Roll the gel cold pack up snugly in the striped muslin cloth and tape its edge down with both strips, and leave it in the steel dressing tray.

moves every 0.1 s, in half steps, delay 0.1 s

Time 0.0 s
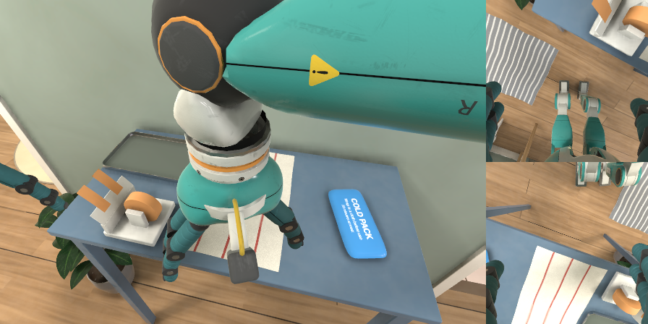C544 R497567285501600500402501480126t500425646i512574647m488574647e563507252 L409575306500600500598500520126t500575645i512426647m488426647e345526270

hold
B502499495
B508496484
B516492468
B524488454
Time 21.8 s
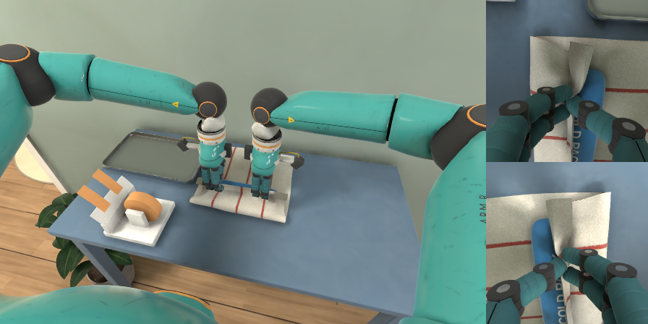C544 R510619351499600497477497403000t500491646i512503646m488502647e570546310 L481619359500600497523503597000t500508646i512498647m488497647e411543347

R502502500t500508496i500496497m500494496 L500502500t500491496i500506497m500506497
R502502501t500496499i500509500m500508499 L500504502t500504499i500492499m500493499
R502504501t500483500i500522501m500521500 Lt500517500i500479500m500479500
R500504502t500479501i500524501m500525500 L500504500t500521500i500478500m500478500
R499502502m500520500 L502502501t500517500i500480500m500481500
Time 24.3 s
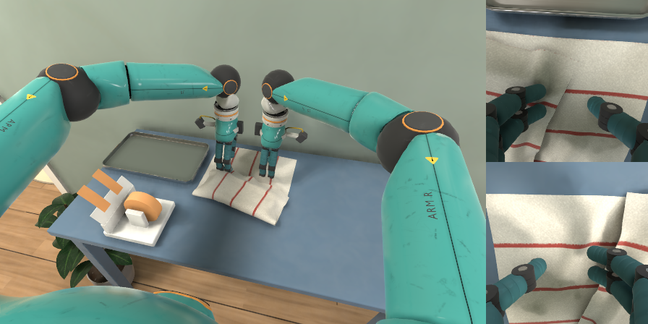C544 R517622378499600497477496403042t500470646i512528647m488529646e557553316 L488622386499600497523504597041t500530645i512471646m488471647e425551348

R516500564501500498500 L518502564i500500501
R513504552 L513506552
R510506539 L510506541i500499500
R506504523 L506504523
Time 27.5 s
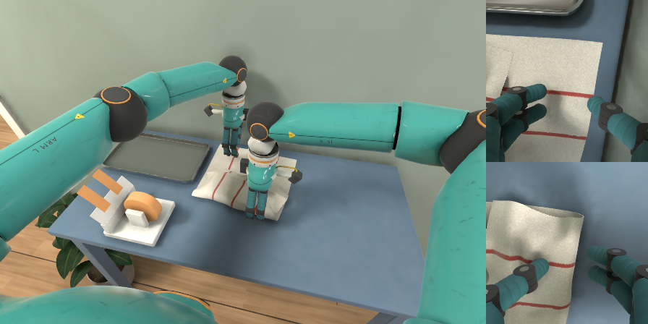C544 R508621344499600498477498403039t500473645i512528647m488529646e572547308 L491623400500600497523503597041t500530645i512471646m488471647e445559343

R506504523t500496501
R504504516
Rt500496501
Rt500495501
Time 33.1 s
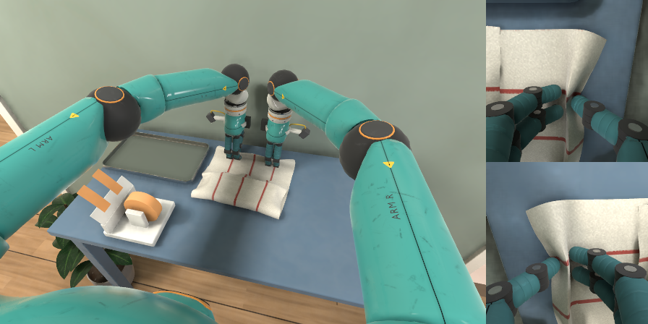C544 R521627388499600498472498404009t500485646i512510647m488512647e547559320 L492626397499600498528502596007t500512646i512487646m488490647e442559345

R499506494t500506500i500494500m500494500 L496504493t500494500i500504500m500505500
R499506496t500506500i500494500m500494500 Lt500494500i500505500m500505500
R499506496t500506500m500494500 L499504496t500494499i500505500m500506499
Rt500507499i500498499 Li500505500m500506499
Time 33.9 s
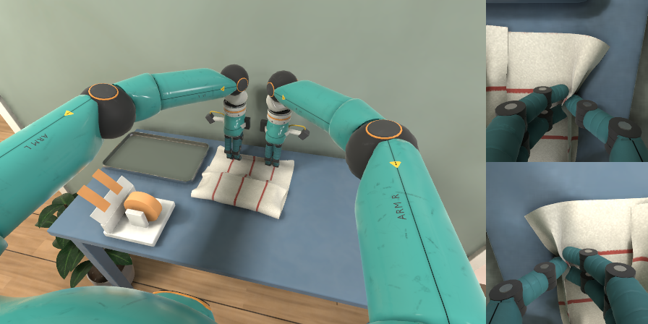C544 R520627386499600498472498404000t500491647i512503648m488504648e549558319 L492626396499600498528502596000t500507647i512494648m488495648e440558345

R499476494i500488495 L497476495t500486493i500509495m500511495
R498464492 L496466493t500484493i500511495m500512495
R500468492 L498468492
R501484496 L497482497t500485493
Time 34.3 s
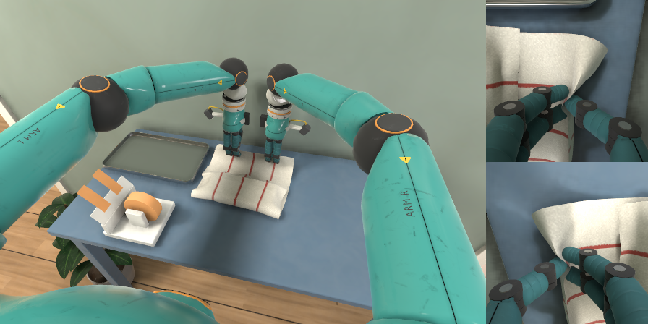C544 R520621385499600498472497404000t500491647i512503648m488504648e550556319 L492621394499600498528502596000t500506647i512494648m488495648e437555346

R502494500
R500500500 L500500500
hold
hold
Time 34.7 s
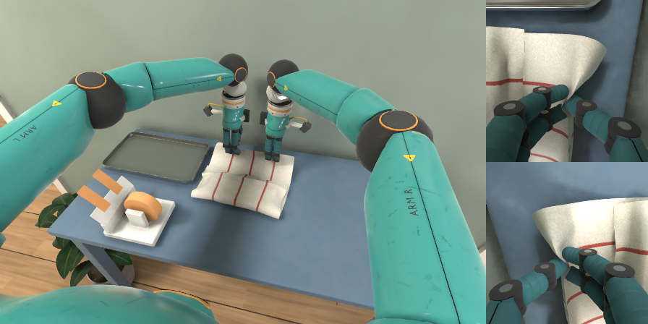C544 R520620385499600497472497404000t500491647i512503648m488504648e551554318 L492619394499600497528503596000t500506647i512494648m488495648e436553346

R501500498 L498500499
R497490488 L495490489
R492476477 L492478477
R489462462 L487464464
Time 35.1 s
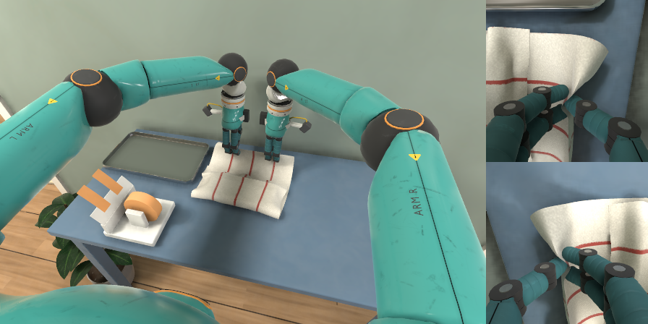C544 R519618383499600497472497404000t500491647i512503648m488504648e552553318 L491618392499600497528503596000t500506647i512494648m488495648e435552346

R486456450 L484458450
R481460439 L480460437
R479472431e542464477 L478470429e444460497
R478490425 L476488426
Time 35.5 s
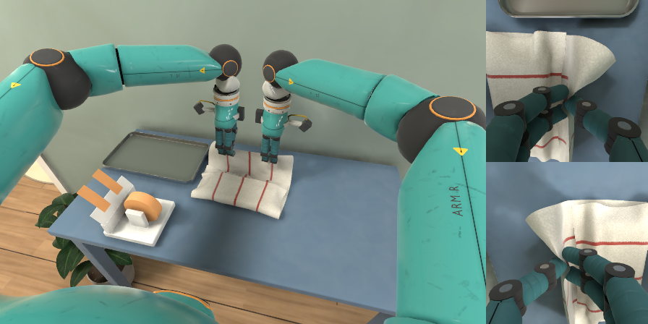C544 R516610371499600498472498404000t500491647i512503648m488504648e561546314 L488609380500600498528502596000t500506647i512494648m488495648e424545347

R478504427 L476504426
R480518435 L480520435
R483528447 L482530445
R485534456 L485534454
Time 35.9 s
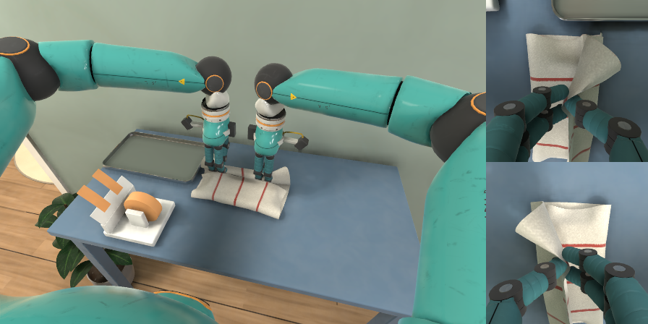C544 R512611356500600498472498404000t500491647i512503648m488504648e568543310 L483611365500600498528502596000t500506647i512494648m488495648e413540347

R489534464 L489532464
R493530471 L491530471
R494524477 L492524477
R497514486 L495514487
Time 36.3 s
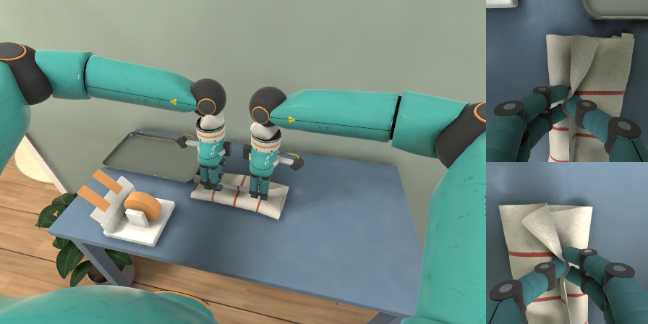C544 R509618349499600498472498404000t500491647i512503648m488504648e571545309 L481618358499600498528502596000t500506647i512494648m488495648e410542347

hold
R500502500
L500500500
hold
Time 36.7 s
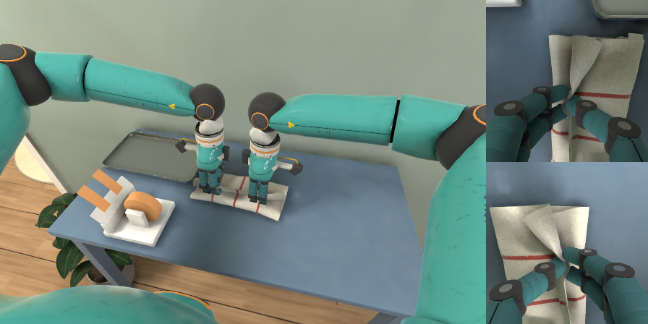C544 R509619348499600498472497404000t500491647i512503648m488504648e571546309 L480619357499600497528503596000t500506647i512494648m488495648e409543347

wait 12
R500500498t500514494i500489495m500489495 L500500498
R499500496t500506496i500497497m500497497 L499502496t500494496i500503497m500504497
R499500496t500491498i500513499m500513499 Lt500511499i500489499m500488499
R499502496t500480499i500520499m500521499 L497502497t500522499i500479499m500479499
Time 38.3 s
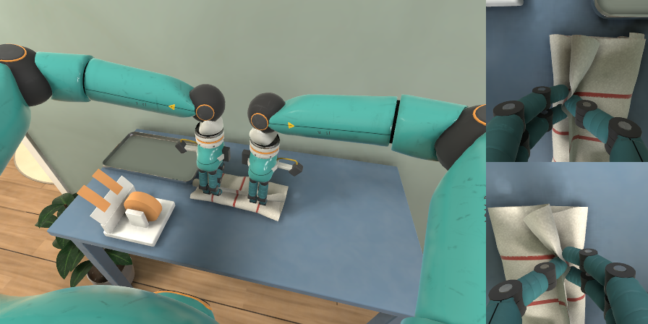C544 R509619347499600497472497404000t500491646i512504647m488505647e571546309 L480619356499600497528503596000t500507646i512493647m488495648e409543347

R499502496t500478500i500524500m500523500 Lt500524499i500478500m500476499
R499502496t500486500 L499500496t500515499i500486500m500484499
R499500496t500495500i500509500 L499500496m500493500
R499500496 L499500496t500501500
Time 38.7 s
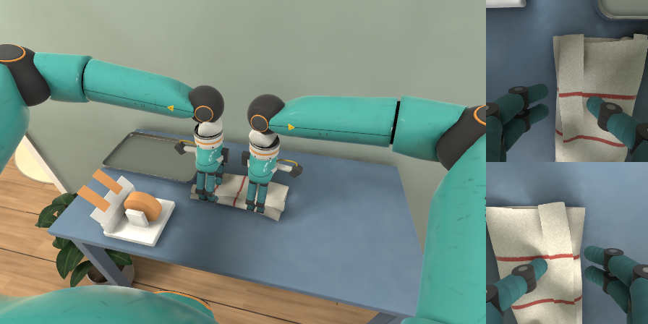C544 R509620346499600497472497404039t500471645i512527647m488527647e571546309 L480620355499600497528503596040t500530645i512472646m488472646e409543347

R497500497 L499502494
R496500493 L498502492
R494502483 L496502483
R493502473 L493500473
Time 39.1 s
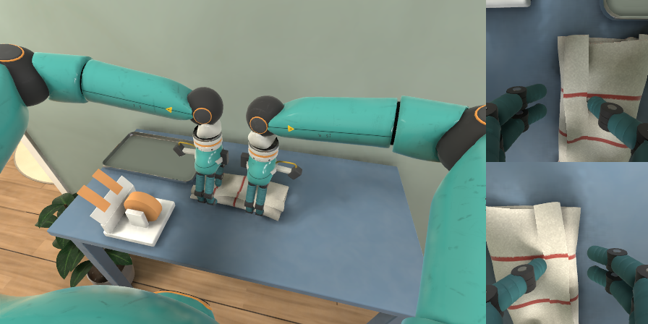C544 R508620345499600497472497404041t500470645i512529647m488529646e571546309 L480620354499600497528503596041t500530645i512471646m488471647e409543347

R490502467 L490500467e495490497
R490502467 L490502467e495490497
R490504469 L490504467
R490508469 L490506469
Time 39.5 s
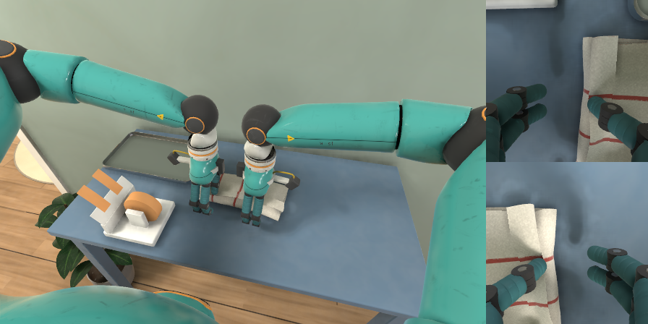C544 R506620338499600498472498404041t500470645i512529647m488529646e572545308 L478620347499600497528503596041t500530645i512471646m488472647e407541347

R490512469 L490510469
R490514469 L490516469
R491516471 L491518471
R491518473 L491518473
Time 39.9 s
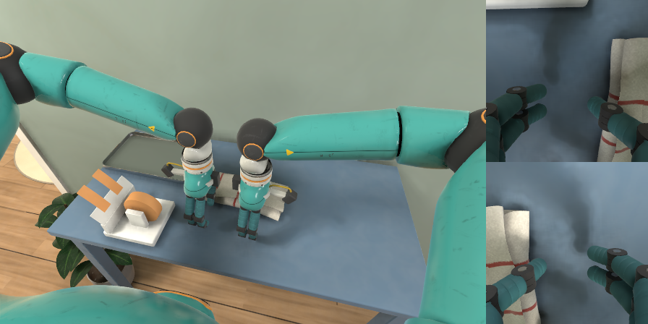C544 R504623331499600498472498404041t500470645i512529647m488529646e573546308 L476623340499600498528502596041t500530645i512471646m488472647e405542347

R491516471e495502503 L491514471
R490508467e498494500 L490508467
R491490471 L491492471
R493474481 L493474481
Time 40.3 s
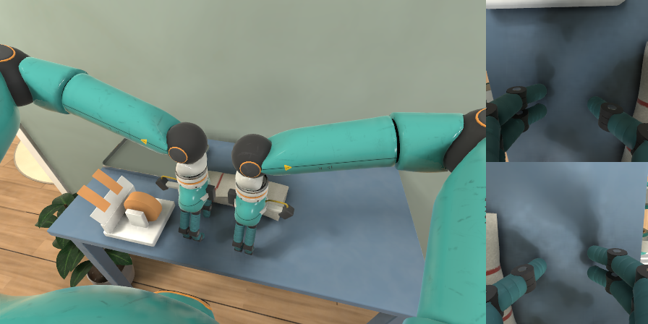C544 R502625324499600498472498404041t500470645i512529647m488529646e572546308 L474625333499600498528503596041t500530645i512471646m488472647e405543347

R500460498 L500460498
R506452515 L506452515
R510466533 L510468533
R515488544 L513488544
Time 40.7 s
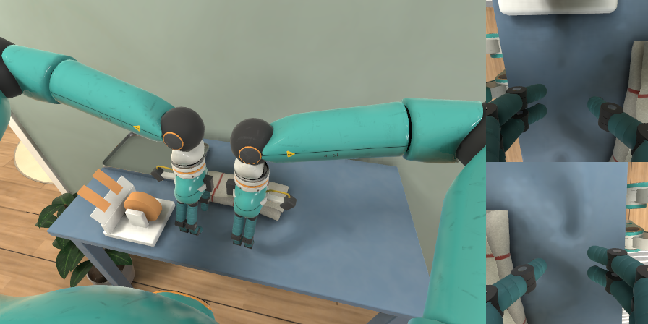C544 R502617325499600498472498404041t500470645i512529647m488529646e573542307 L474616334500600498528502596041t500530645i512471646m488472647e403538346

R516504550 L514502550e515504502
R514508548 L516508548e515502502
R512508542 L514508542e511508503
R511506536 L511506538
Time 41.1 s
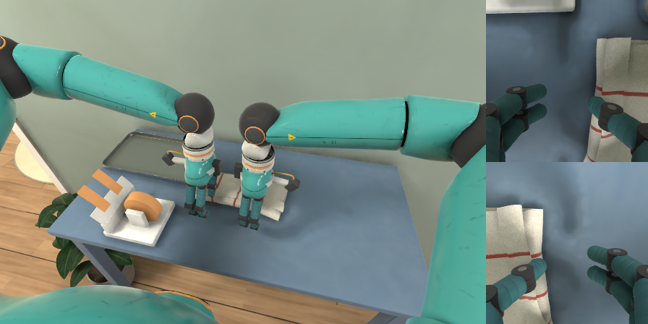C544 R506617336499600497472497404041t500470645i512529647m488529646e573543307 L477617345499600497528503596041t500530645i512471646m488472647e405539346

R507506521 L505506521
L501502506
hold
hold
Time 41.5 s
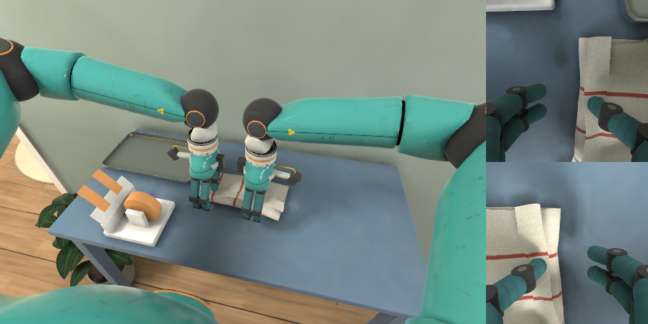C544 R507618340499600497472497404041t500470645i512529647m488529646e572544308 L478618349499600497528503596041t500530645i512471646m488472647e407540346

R504498516 L506498515
R510496531 L510496531
R511498538 L511498538
R511502538 L512502540
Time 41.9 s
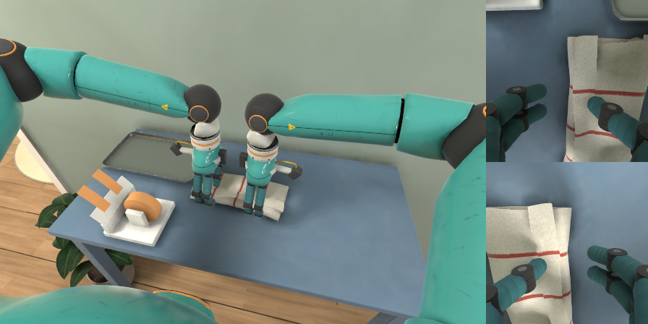C544 R508617344499600497472497404041t500470645i512529647m488529646e572544308 L479617353499600497528503596041t500530645i512471646m488472647e408541347

R510510533 L510510533
R508518523 L508518523
R502518510 L502520510
R499512496 L499514496
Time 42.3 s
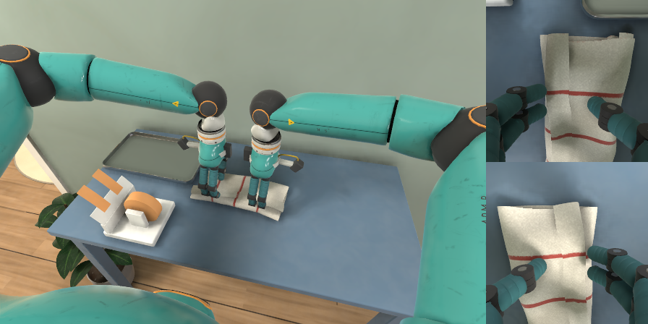C544 R510620350499600497472497404041t500470645i512529647m488529646e570547309 L481620359499600497528503596041t500530645i512471646m488472647e411543347

R497508486 L497508486
R495506481 L496504483
R494504477 L493502479
R494504475 L492502477
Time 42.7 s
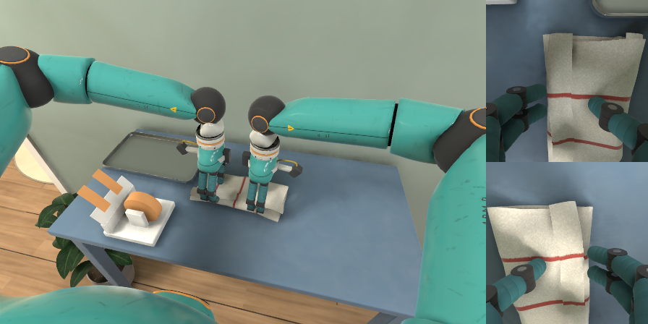C544 R509621347499600498472498404042t500470645i512529647m488529646e571547309 L481621357500600498528502596042t500531645i512471646m488472647e410544347

R492504475 L493502479
R491504473 L493502479t500498501
R491504473t500502500e503492497 L493502479
R494504475 L492502477
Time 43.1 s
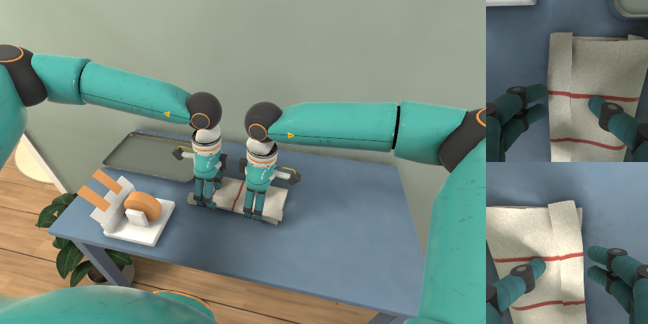C544 R507621342499600498472498404042t500469645i512529647m488529646e572547308 L479621352500600498528502596042t500530646i512471646m488472647e408543347

R494504475 L492504477t500498500e498494499
R494504477 L493504479e498494499
R496504484t500502500 Le500500500
hold
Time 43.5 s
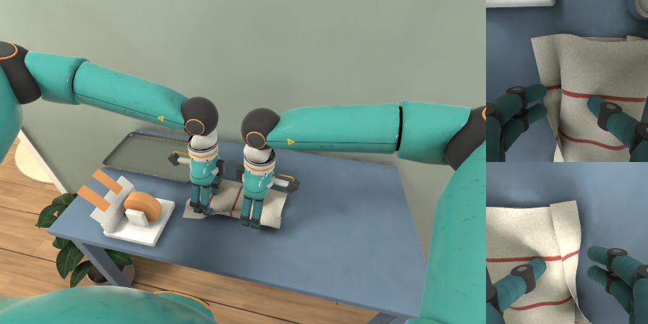C544 R506621337499600499472498404042t500470645i512529647m488529646e573545308 L478621348500600498528502596041t500530646i512471646m488472647e407542347

hold
Lt500499499
Rt500502500
Lt500499499
L498502499
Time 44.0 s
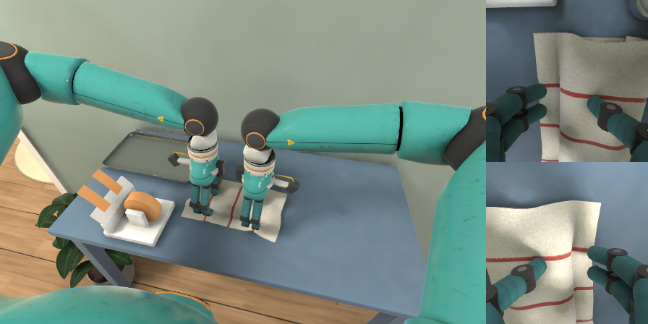C544 R506621337499600498472498404041t500470645i512529647m488529646e573545308 L478621348500600498528502596041t500529645i512471646m488472647e407542347

R503504503t500502500 L499502504t500499500
R507504513498498500500 L502502516498498500500
R512504522498496500500 L504502526500496500500
R513504528 L505504530500496500500
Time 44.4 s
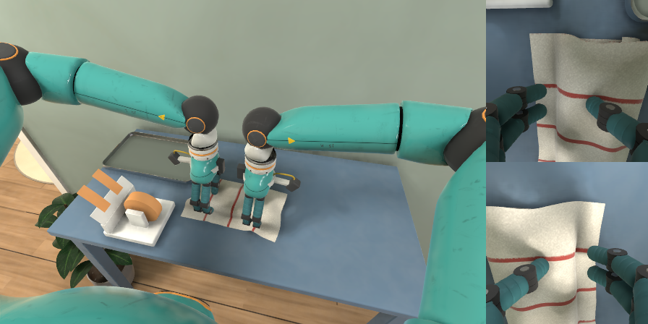C544 R507621339499600498473498404038t500473645i512529647m488529646e573545308 L478621350500600497527503596039t500528645i512471646m488472647e407542347

R513504530498498500500t500498501 L506504532t500501501
R514504534t500497501 L509502535500498500500t500503501
R515504535500498498500t500496501 L509502537
R513504538t500495501 L510504539t500504501
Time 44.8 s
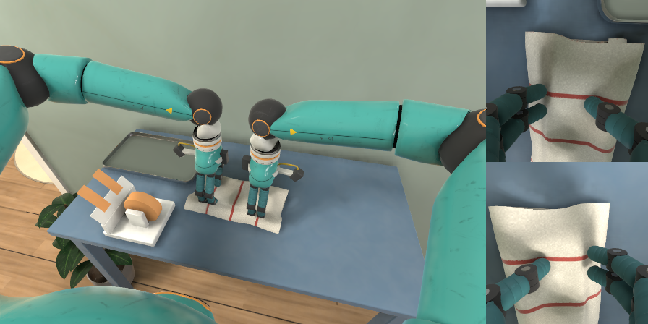C544 R509621346499600497475497403037t500474645i512529647m488529646e572547308 L480621357500600498526502597038t500527645i512471646m488472647e408543347

R512506540t500494501 L510504541t500504501
R512506540 L510504541t500505501
R514504540t500494501 L510504541
R513506538 L510504539t500505501
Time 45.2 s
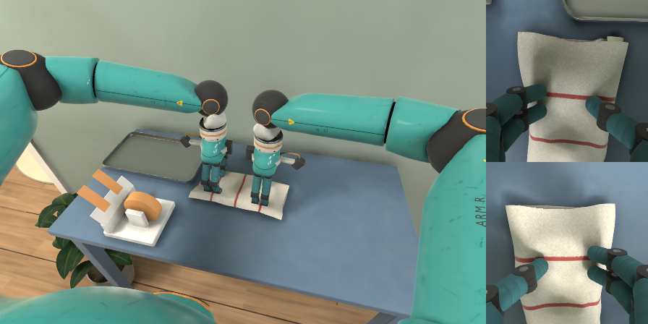C544 R512621354500600498475498403040t500472645i512529647m488529646e570548310 L482621365500600498526502597039t500528645i512471646m488472647e412545348

R513506538 L510504539
R514506540t500496501 L510504539t500504501
R512504540t500499500 L510504541t500499500
R512504540t500504499i500497500m500498500 L510504541m500501500
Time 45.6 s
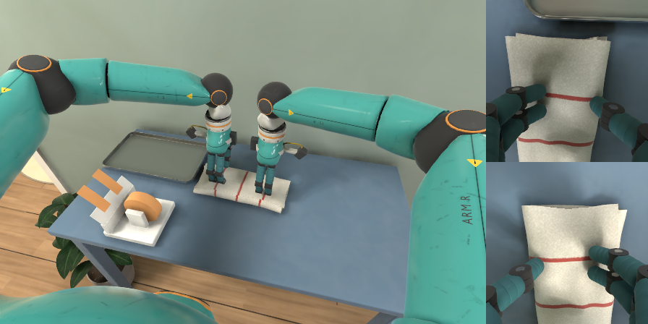C544 R514621362499600497475497403045t500467646i512530647m488529646e567550312 L484621374500600497526503597045t500533646i512471646m488471647e416547348

R512504540t500509498i500494499m500495499 L510504541t500494498i500504499m500504499
R510504541t500512497i500491498m500492498 L512504540t500498500i500501500m500501500
R510504541t500499500i500500501m500501500 L512504540
R511502538i500503501m500504501 L510502539
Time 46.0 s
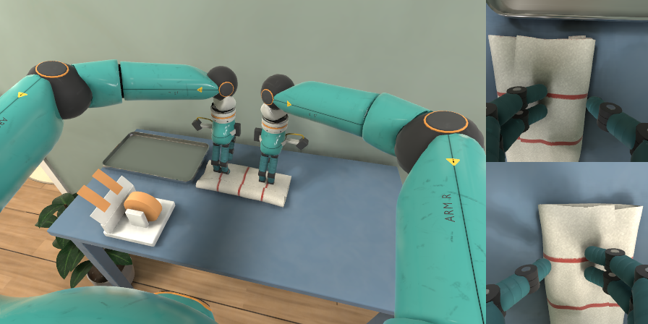C544 R516622371499600497475497403031t500477644i512525645m488524645e563552314 L486621382500600497525503597040t500529645i512472646m488472646e422550348

R511498536m500506502 L509500537i500500501
R508494531i500502501m500502501 L510494531
R505478519 L507478519
R500456502 L502456501
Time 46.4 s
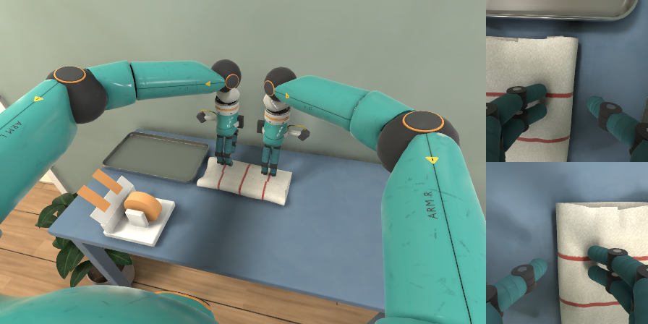C544 R518620378499600497475497403042t500471645i512529647m488529647e558553316 L488620389500600497525503597041t500530646i512471647m488472647e428552348

R498446492i500499500 L498446492
R497452488i500499499 L495452489
R496468493e501474496 L498468492
R499486496 L500486498
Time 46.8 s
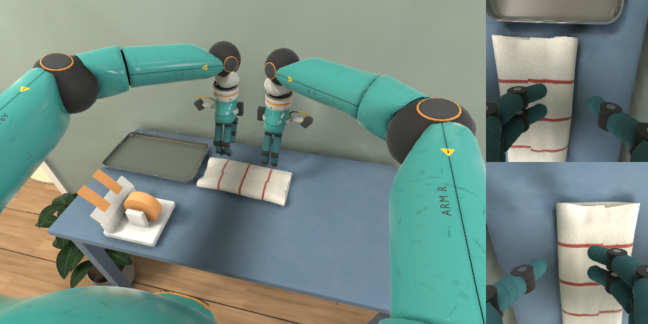C544 R518610377500600497475497403041t500470645i512529647m488529647e558548315 L487610388500600498525502597041t500530646i512472647m488472647e426546347

R500496500
hold
hold
R507494494 L485490489500504500500t500497499i500503499m500502499
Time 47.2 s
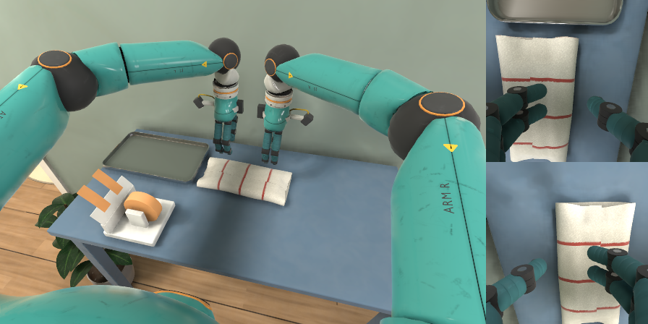C544 R518609376500600497475497403041t500470645i512529646m488529647e558546315 L488609388500600497525503597041t500530646i512472647m488472647e426545347

R516486488 L466478478500510500500t500493498i500505499m500504499
R524478480 L446466466500514500500t500497499i500502499m500502499e431462496
R529474474 L431458455500520500500t500501500m500500501e413458490
R538466470 L416452444500524500500t500503501i500499501m500499501
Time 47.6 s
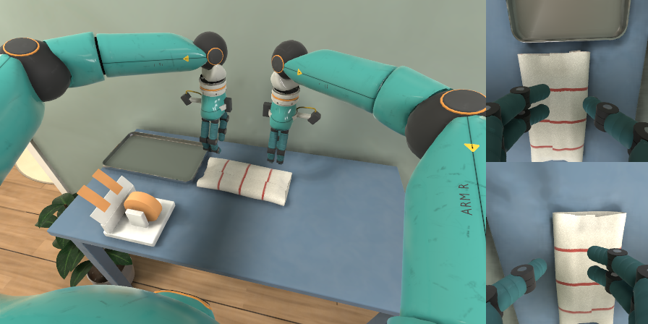C544 R522605373500600497475497403041t500470645i512529646m488529647e562544313 L479603382500600498534502594033t500525645i512475646m488474646e417541347

R543462467 L404452437500528500500t500502501i500499501
R546462462 L397456433500528500500
R549466457 L395462431500528500500
R551474455 L395468431500530502500
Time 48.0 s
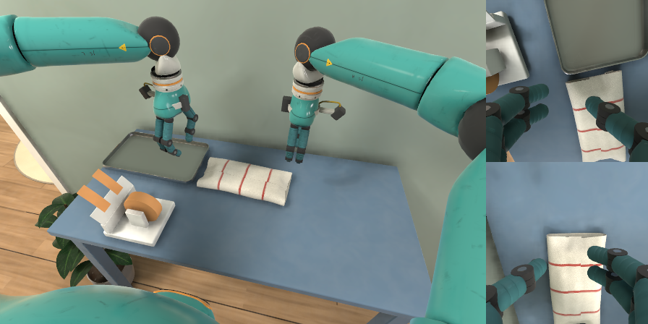C544 R531597365500600498475498403041t500470645i512529646m488529647e573539306 L458593367500600499552501585037t500528646i512474647m488473647e392533341

R550480451 L395474431500530502500
R549488449 L399484434498526500500
R549492447 L404494437498524500500
R551494446 L412502443498524500500
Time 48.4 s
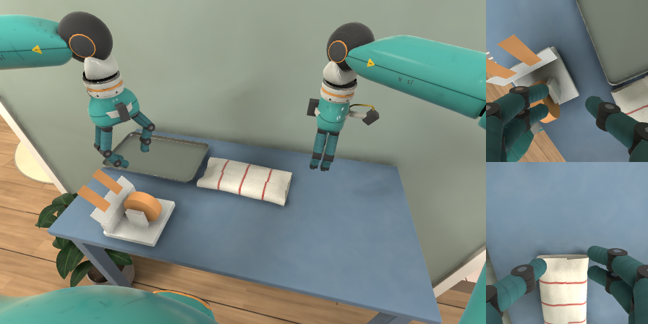C544 R543593354500600498475498403041t500470645i512529646m488529647e584536296 L435589352500600500569500572037t500528646i512474647m488473647e369531328

R547496449 L419508448498522500500
R542496455 L424514451500520500500
R536496462 L429518454500518502500
R528496471 L441516463499516502500
